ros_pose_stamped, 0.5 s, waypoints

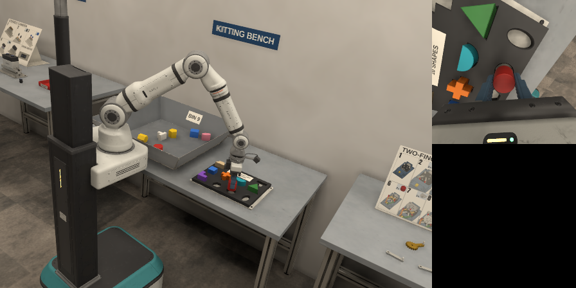R 369 -440 64, -1 0 -100, -82 -57 1, 39. Base. Camera -869 -1147 945, 75 50 -44, 60 -79 13
pose: {position: {x: 0.3687, y: -0.4405, z: 0.0641}, orientation: {x: 0.886, y: -0.463, z: -0.004, w: 0.002}}
gripper: {position: 0.0385}
base: {forward: 0.0000, left: 0.0000, turn_left: 0.000}

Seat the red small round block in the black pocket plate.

pose: {position: {x: 0.3693, y: -0.4396, z: 0.0564}, orientation: {x: 0.886, y: -0.463, z: 0.000, w: 0.003}}
gripper: {position: 0.0000}
base: {forward: 0.0001, left: 0.0000, turn_left: 0.000}
